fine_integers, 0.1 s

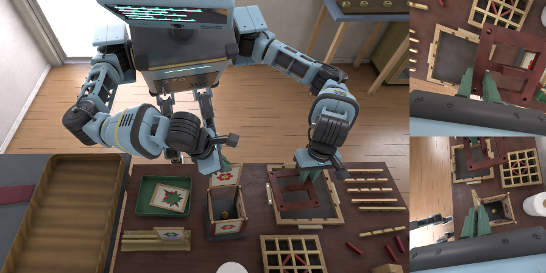R 575 44 309, 4 52 -85, 100 -9 -1, 5. L 621 294 220, 14 -2 -99, -9 -100 1, 21. Base. Camera 901 -80 924, -58 11 -81, 20 98 -1
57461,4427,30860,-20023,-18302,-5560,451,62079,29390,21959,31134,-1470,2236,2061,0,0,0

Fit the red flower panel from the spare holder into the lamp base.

57556,4397,30560,-20025,-18302,-5559,516,62075,29392,21982,31123,-1465,2243,0,-2,-1,0
